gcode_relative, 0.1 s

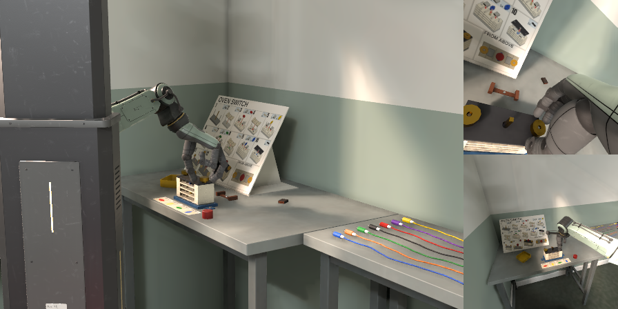R 403 -258 92, 0 0 -100, 23 -97 1, 36, tips 22 29 148, 31 84 150, 8 83 150, -14 49 73. Base. Camera -1644 -488 545, 98 7 -19, 7 -100 0

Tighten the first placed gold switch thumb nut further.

G91 G1 X0.0 Y0.0 Z0.0 A0.0 B0.0 C0.0 S37.0
M100 (index) 0.1 -1.0 -0.2
M100 (middle) 0.1 -2.2 0.0
M100 (ring) -0.1 0.2 1.4
